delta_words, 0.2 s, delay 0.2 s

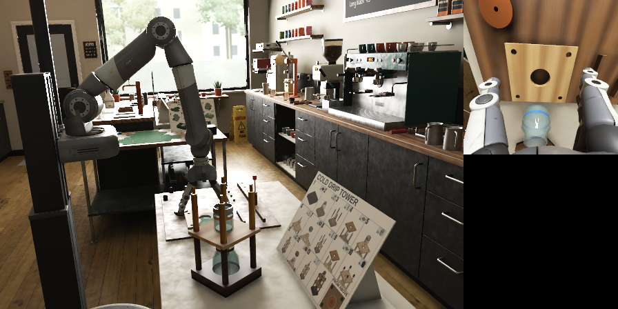R -130 568 1430, 1 100 0, 98 -1 21, 152, tips 0 -93 176, 30 89 181, 0 91 178, -30 91 178. Base. Camera 1427, -1 25 97, 100 4 0

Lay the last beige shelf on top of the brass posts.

R down 25t500500500i500506496m500500500r500500500 B500500500
